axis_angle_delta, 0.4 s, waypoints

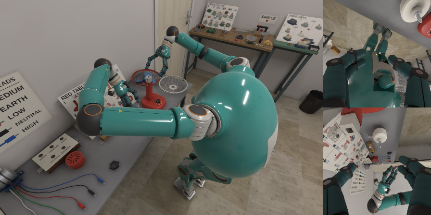R 471 -18 310, 2 68 -74, -100 0 -4, 90, tips 0 -54 145, 12 53 147, -12 53 147. L 384 220 257, -50 -24 -83, 51 -86 -6, 46, tips 0 32 145, 12 -31 147, -12 -31 147. Base. Camera -47 574 796, 42 -56 -71, -78 -63 2

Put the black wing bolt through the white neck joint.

right position: 0.0 0.0 0.1; rotation: 0.30 -0.81 -0.51 0.1; gripper: 9.0; thumb: 0.0 0.0 0.0; index: 0.0 0.0 0.0; middle: 0.0 0.0 0.0
left position: -0.1 0.0 0.0; gripper: 4.7; thumb: 0.0 0.1 0.0; index: 0.0 -0.1 0.0; middle: 0.0 -0.1 0.0
base: -2.2 2.8 14.1
